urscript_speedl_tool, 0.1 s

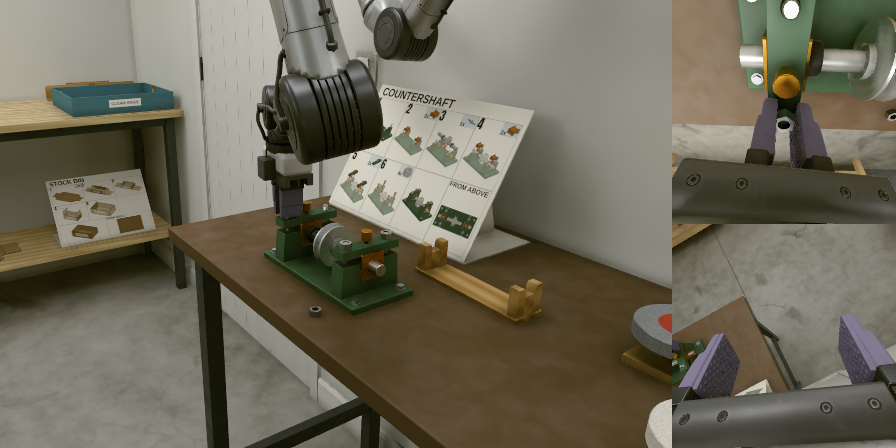R -109 -17 1451, -73 64 -22, -27 1 96, 94. L -78 332 985, 0 100 0, 47 0 -88, 16. Base. Camera 437, 1 34 94, 100 -2 0

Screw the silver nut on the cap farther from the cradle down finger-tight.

speedl(in_tool([0.000, 0.000, 0.000, 0.00, 0.00, 0.00]), a=5) # right
rq_move(0) # right
speedl(in_tool([0.000, 0.000, 0.000, 0.00, 0.00, 1.66]), a=5) # left
rq_move(255) # left
set_base([0.000, 0.000, 0.00])
